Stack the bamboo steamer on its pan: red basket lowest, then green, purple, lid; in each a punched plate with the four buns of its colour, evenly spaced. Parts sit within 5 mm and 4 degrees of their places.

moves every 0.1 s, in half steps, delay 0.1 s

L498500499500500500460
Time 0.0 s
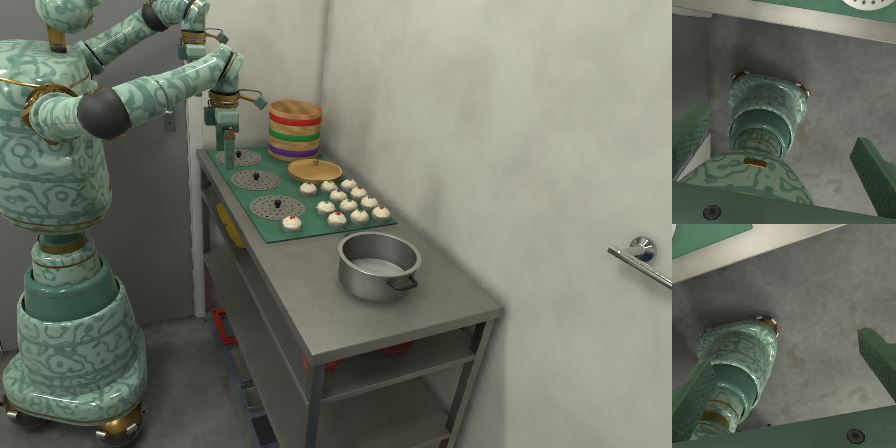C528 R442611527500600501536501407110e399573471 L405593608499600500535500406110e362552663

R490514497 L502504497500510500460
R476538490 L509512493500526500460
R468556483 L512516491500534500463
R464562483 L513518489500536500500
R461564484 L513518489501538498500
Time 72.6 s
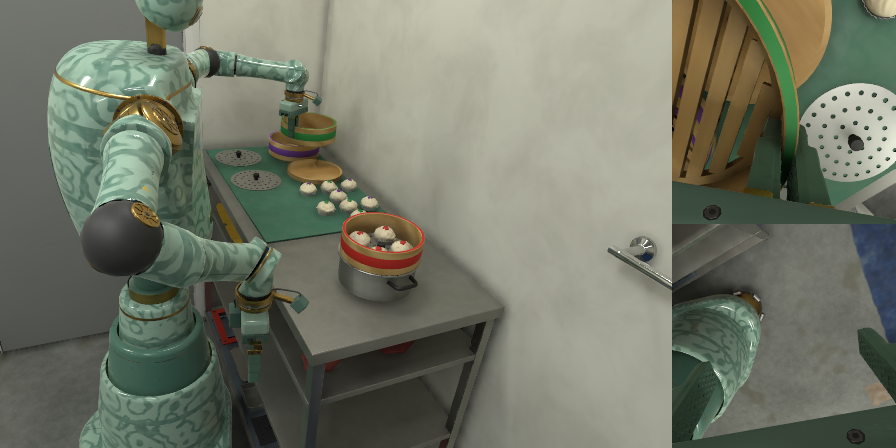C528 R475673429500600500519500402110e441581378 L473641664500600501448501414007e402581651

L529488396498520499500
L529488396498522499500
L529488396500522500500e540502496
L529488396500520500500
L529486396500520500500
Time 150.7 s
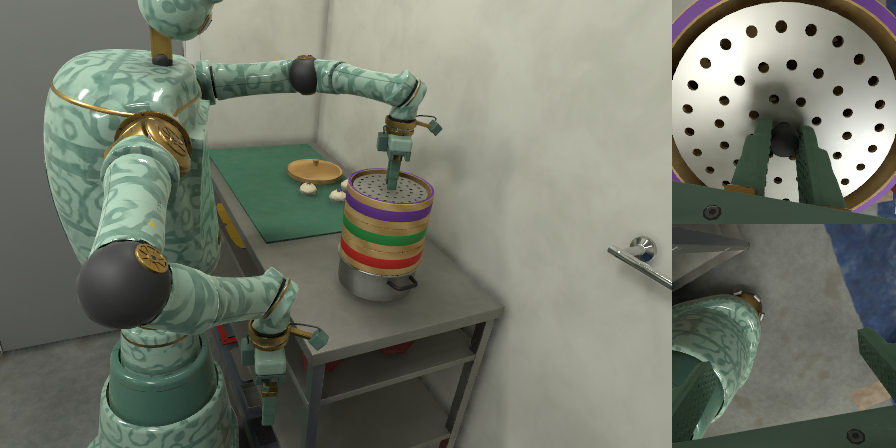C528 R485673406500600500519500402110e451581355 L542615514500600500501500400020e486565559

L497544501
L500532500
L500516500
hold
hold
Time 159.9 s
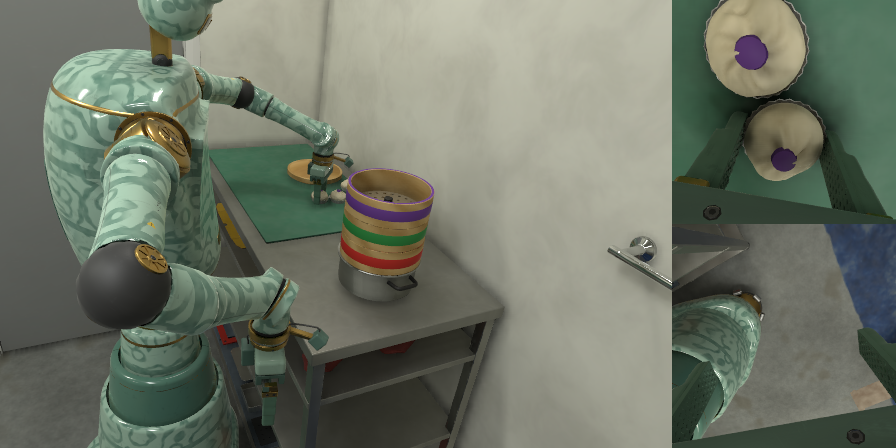C528 R485673406500600500519500402110e451581355 L501677620499600500474500403055e434595622

L499478497
L501440491
L505412480
L509406461
L512410444
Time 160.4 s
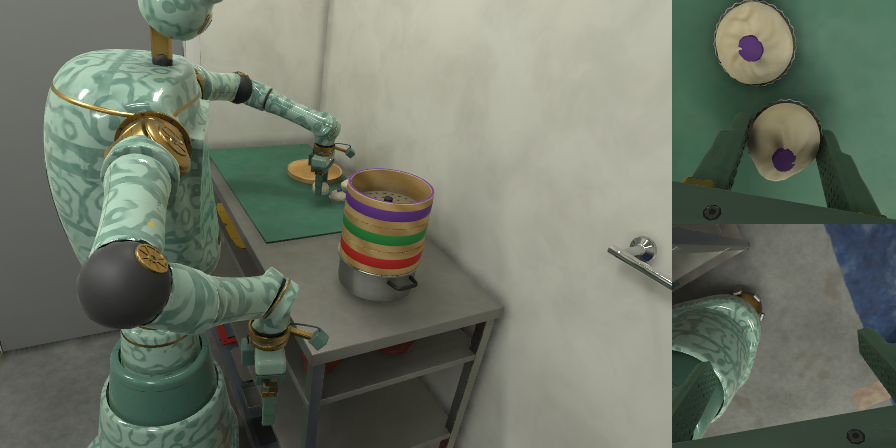C528 R485673406500600500519500402110e451581355 L501666617500600500474500404051e432591623

L515416435
L517420429
L518422427
L518422427
L518422427e545462483
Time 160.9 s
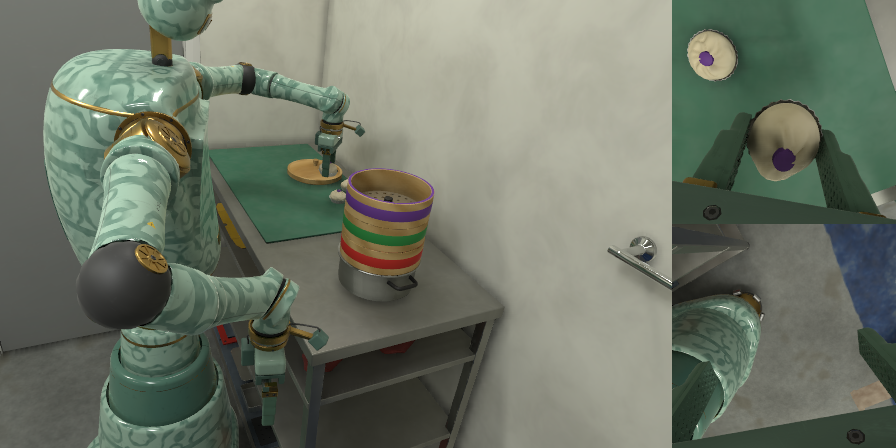C528 R485673406500600500519500402110e451581355 L506643600500600500474500404051e438584622

L518422427
L518422427
L518424427
L516424426
L517424429
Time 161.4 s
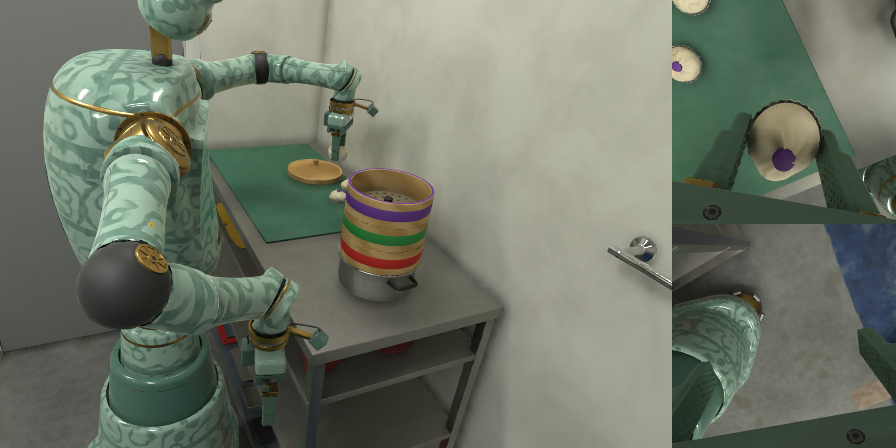C528 R485673406500600500519500402110e451581355 L512622579500600500474500404051e450573617

L517424429
L518424427
L519428425
L519434421500500500500
L520442414
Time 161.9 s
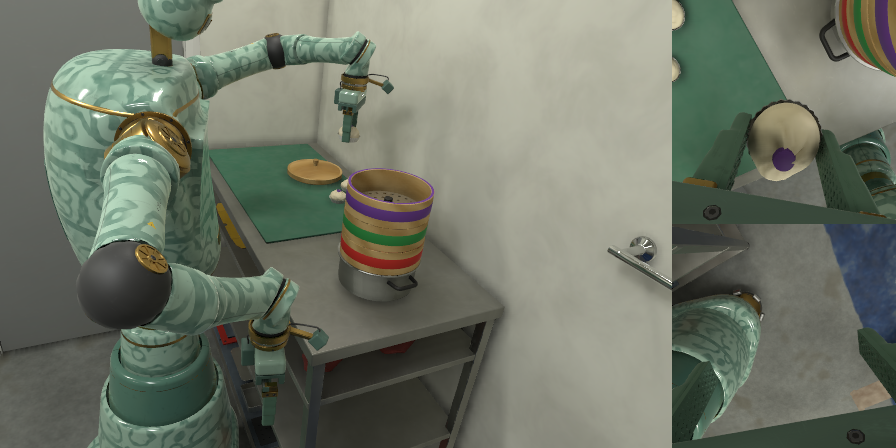C528 R485673406500600500519500402110e451581355 L517601559500600500474500404051e463558604

L523452409
L524464405
L526484401
L526506401
L520536414e539526435
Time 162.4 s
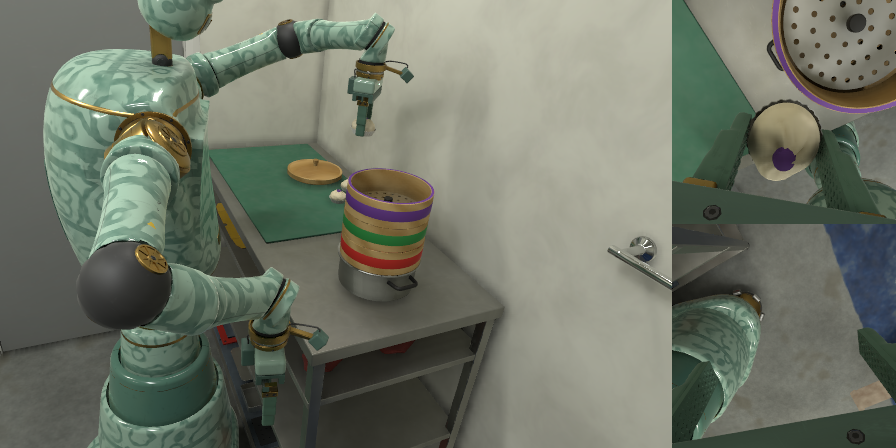C528 R485673406500600500519500402110e451581355 L524589533500600500474500404051e474547583

L517568436
L512592460
L506602482
L500602496
L500598500
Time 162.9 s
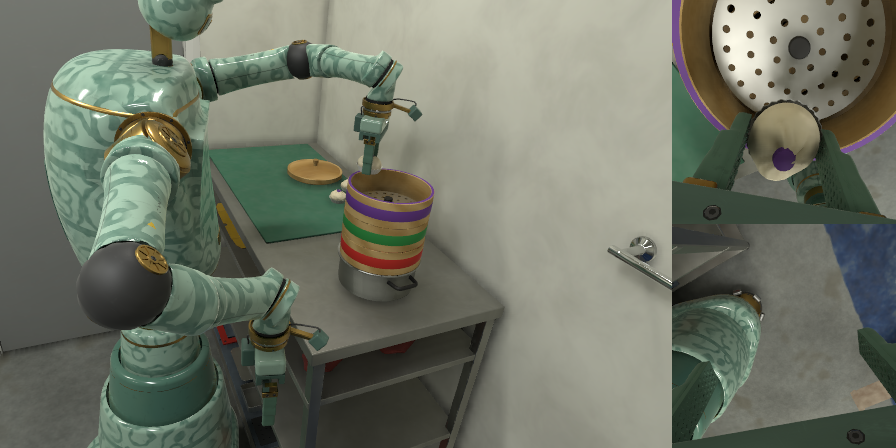C528 R485674406500600500519500402110e451581355 L529608517500600501474501403051e482559572

L499572502
L499532502
hold
hold
L497506501
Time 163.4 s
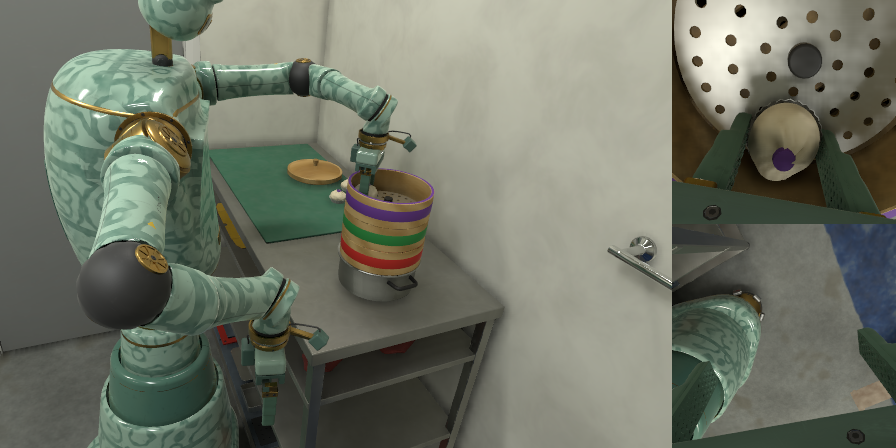C528 R485673406500600500519500402110e451581355 L529624517500600501474500403051e484569573

L498514499498500499500
L498510499
hold
hold
L500500500500500500522
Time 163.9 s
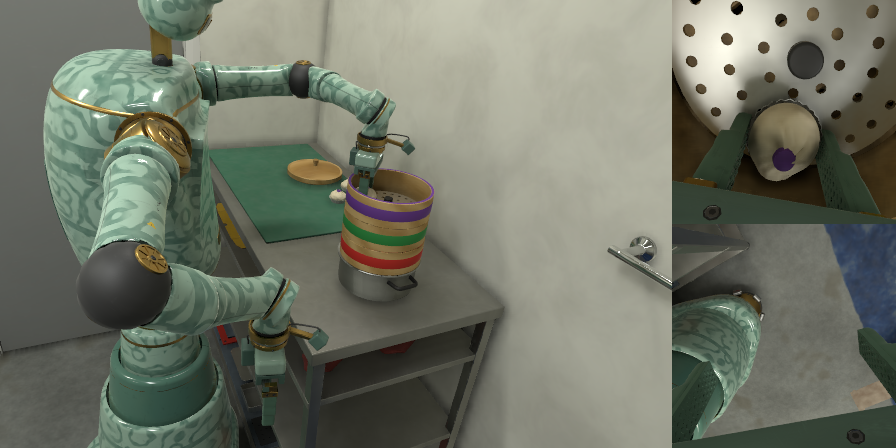C528 R485673406500600500519500402110e451581355 L528626517500600500474500403051e484570574

hold
hold
hold
L497478501
L497440501
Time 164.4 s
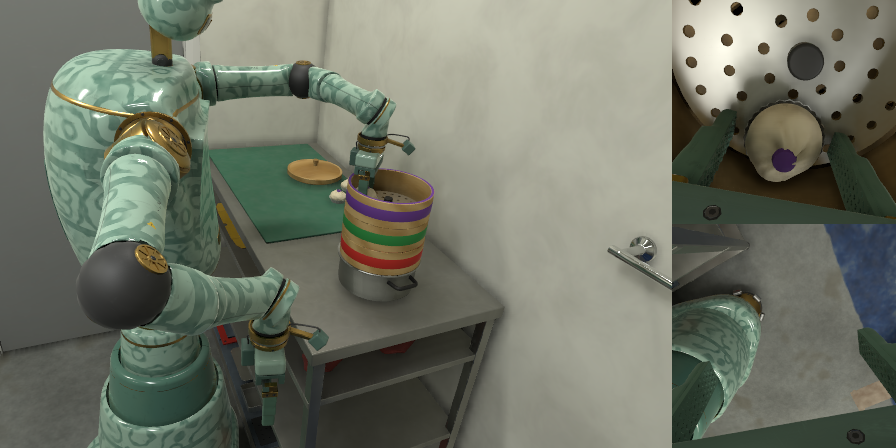C528 R485674406500600500519500402110e451581355 L528625517500600500474500403073e484570574

L500412504
L500402512
L504408533501500498500
L508424558499500495500
L512452579498500492500
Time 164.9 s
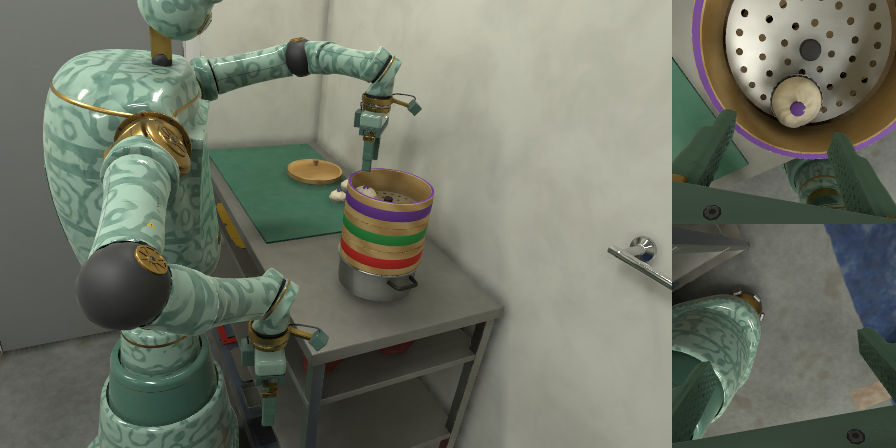C528 R485674406500600500519500402110e451581355 L529602522502600499474500404073e481556575

L514482594498500492500
L515510597498500492500e473530570
L516528595497500489500e472546572
L515542593497500489500
L513552589498500492500
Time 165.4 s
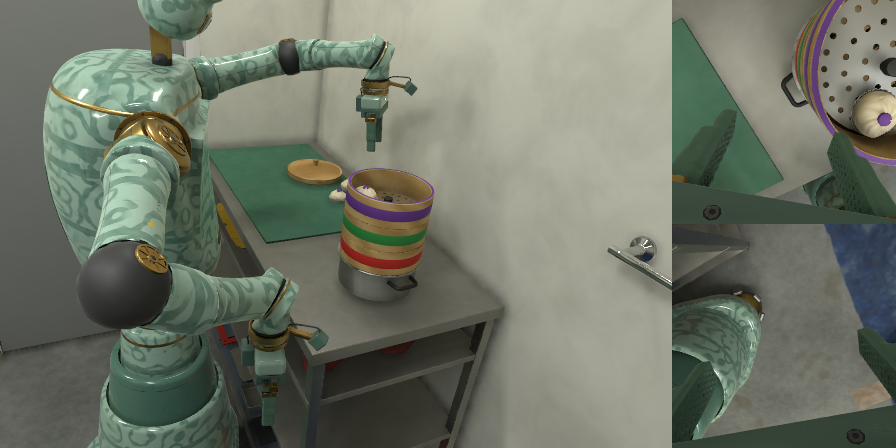C528 R485674406500600500519500402110e451581355 L533602548511599496474500404073e473560593

L512558582498500492500
L512566574498500492500
L511570572498500492500
L512570574500500493500
L512570574500500493500
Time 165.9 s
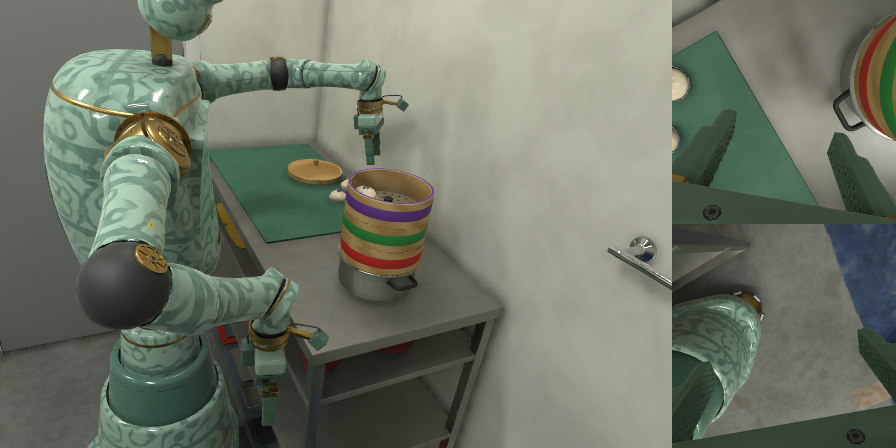C528 R485673406500600500519500402110e451581355 L536620570518598494473499404073e464575606

L511570572498498492500
L511570572496498491500
L513570573499500490500
L512570574499500490500
L513570573498500492500
